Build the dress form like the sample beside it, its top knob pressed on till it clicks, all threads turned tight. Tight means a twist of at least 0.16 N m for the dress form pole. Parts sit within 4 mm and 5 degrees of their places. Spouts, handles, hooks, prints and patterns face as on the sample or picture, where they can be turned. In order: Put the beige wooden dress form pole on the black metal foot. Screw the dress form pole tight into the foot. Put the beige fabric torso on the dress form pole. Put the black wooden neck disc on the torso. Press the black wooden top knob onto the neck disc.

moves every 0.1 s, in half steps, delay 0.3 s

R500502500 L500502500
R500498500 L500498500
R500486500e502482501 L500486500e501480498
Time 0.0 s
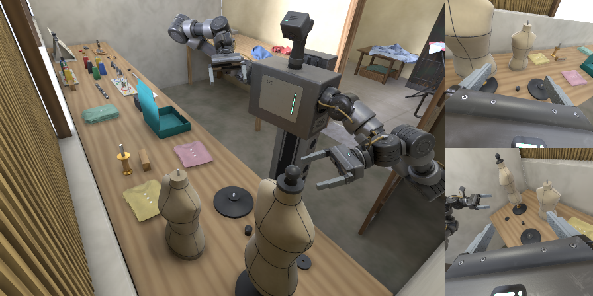C536 R508585473508541409401509495110e454560573 L566621388406533491492504600110e674641402

R500468500e502464501 L500468500e501462498
R501452503e501452503 L502452501e501446498
R501446503e503448503 L501446503e502440496
R500448500e503450503 L499446502e502440496
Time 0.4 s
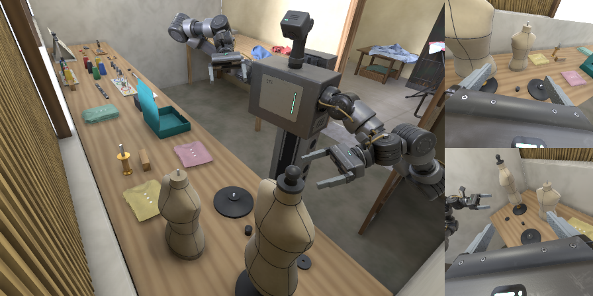C536 R508582473508541409401509495110e454557573 L566617388406533491492504600110e674637402

R500456500e502454501 L500456500e501450498
R500460500e500456500 L500460500e500454500
R500460500e500454500 L500460500e500454500
R500458500e500454500 L500458500e500452500
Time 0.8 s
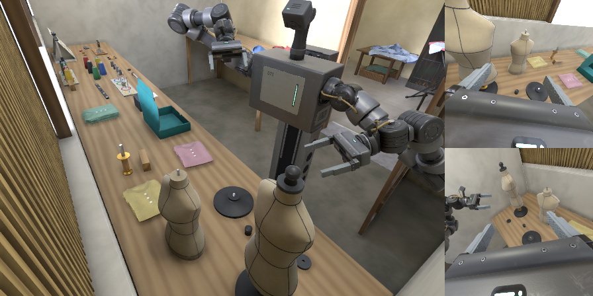C536 R508572473508541409401509495110e454548574 L566607388406533491492504600110e675627402

R500466500e498458499 L500466500e499462502
R500480500e499470497 L500482500e498478504
R500496500 L500496500
hold
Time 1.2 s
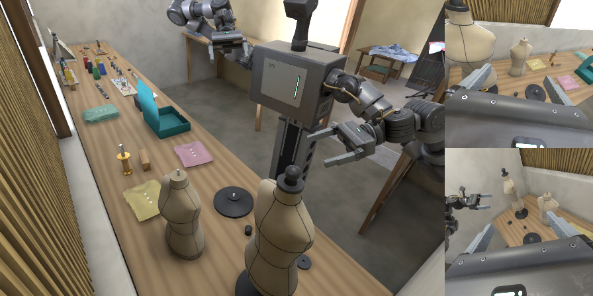C536 R508563473508540409401509495110e454539573 L566599388406533491492504600110e675618402

hold
hold
hold
B500500502
